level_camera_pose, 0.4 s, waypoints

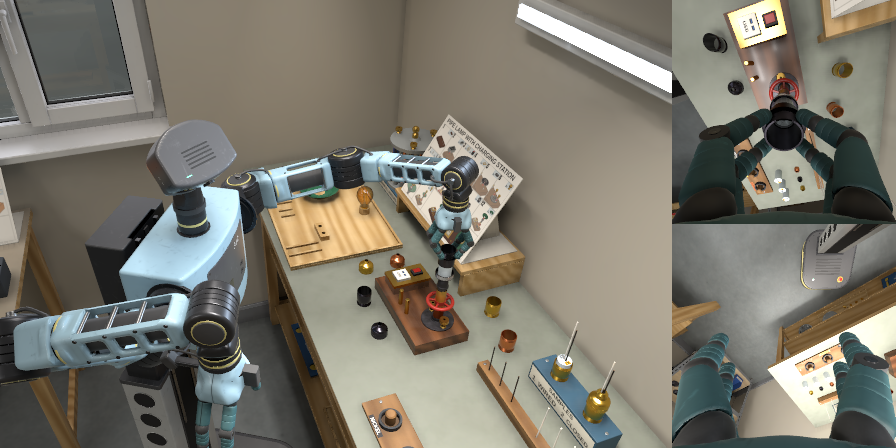R -159 752 522, 0 100 0, 20 0 98, 112, tips 19 -66 131, 19 66 131, -19 66 131, -19 -66 131. L 282 891 1097, 0 100 0, 100 0 6, 24, tips 19 20 130, 19 -20 131, -19 -20 130, -19 20 130. Base. Camera 1175, 0 59 80, 100 0 0
R460688380500600500520500598112t500500500i500500500m500500500r500500500 L570723524500600500600500506024t500500500i500500500m500500500r500500500 B500500500

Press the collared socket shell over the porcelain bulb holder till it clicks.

L570726524500600500600500506009t499491497i500516494m500515494r500485495
